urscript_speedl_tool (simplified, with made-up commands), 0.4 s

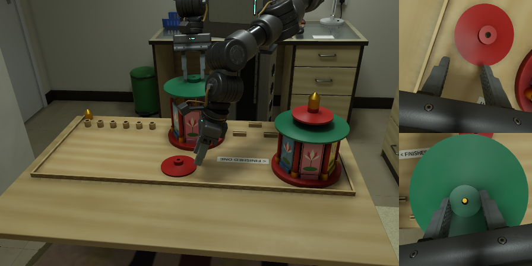R -30 381 1027, 1 93 -36, -100 1 -1, 40. L -22 537 825, -34 94 0, -2 0 100, 46. Base. Camera 595, -2 49 87, 100 4 0

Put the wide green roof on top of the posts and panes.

right: speedl(in_tool([-0.028, -0.001, 0.080, 0.00, -0.02, 0.00]), a=5)
right: rq_move(252)
left: speedl(in_tool([0.000, 0.000, 0.000, 0.00, 0.00, 0.00]), a=5)
left: rq_move(148)
set_base([0.000, 0.000, 0.000])
